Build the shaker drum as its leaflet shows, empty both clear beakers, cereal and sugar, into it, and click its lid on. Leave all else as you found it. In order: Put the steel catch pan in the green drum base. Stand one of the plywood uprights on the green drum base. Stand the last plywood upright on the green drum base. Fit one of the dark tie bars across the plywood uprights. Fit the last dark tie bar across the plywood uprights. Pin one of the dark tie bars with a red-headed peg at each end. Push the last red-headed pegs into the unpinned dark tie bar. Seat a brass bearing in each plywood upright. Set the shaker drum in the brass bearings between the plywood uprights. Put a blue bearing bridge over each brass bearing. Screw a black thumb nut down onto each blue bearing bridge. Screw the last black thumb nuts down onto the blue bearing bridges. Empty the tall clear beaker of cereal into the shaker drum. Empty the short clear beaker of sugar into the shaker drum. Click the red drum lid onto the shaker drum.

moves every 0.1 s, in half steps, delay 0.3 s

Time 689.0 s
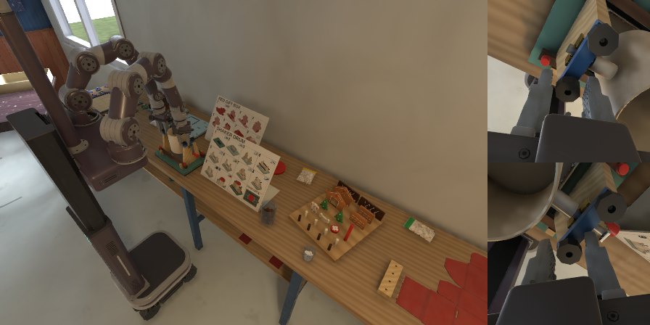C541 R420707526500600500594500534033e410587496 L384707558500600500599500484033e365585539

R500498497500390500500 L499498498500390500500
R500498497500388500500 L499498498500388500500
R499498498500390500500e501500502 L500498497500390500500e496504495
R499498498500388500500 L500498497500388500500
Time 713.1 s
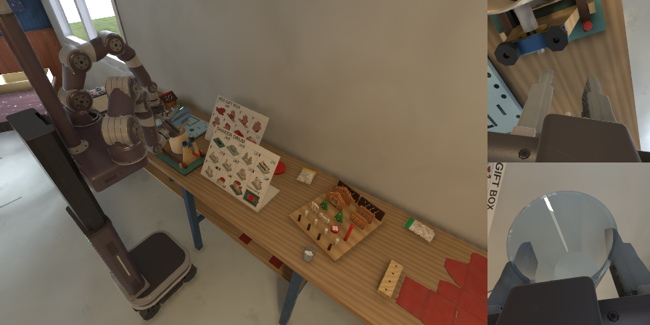C541 R418672549556462574434426512072e386628497 L376699564500600500407500464033e355580539

R525514492507502542500
R531522490510502557500
R532526491512500563500
R530528492513500565500
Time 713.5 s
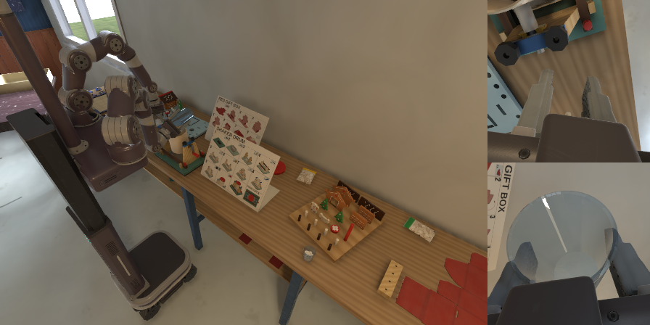C541 R421675548562471573449415510072e385624496 L376699564500600500407500464033e355580539

R528528492513502568500
R522526492512502569500
R516522494512500569500
R513516494512500566500
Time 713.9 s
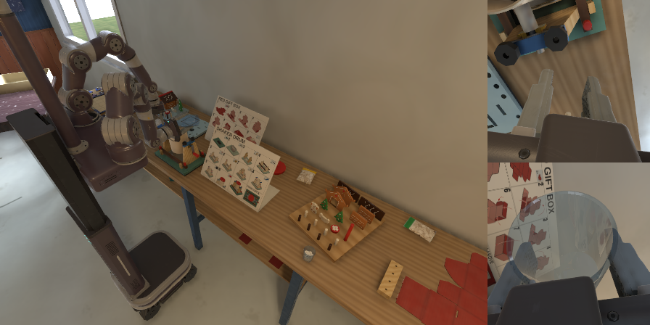C541 R428681547570497571495400501072e387616494 L376699564500600499407500464033e355580539

R509510492513502565500
R512502487512502561500
R534490463513504546500e545454457
R557478438514508532500
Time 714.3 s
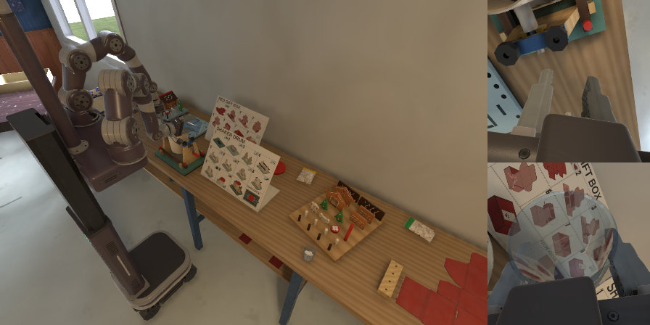C541 R431685546564525572545411491072e392604490 L376699564500600499407500464033e355580539

R568472423514510520500
R573468419513510512500
R571474420513512510500
R573478419515516511500
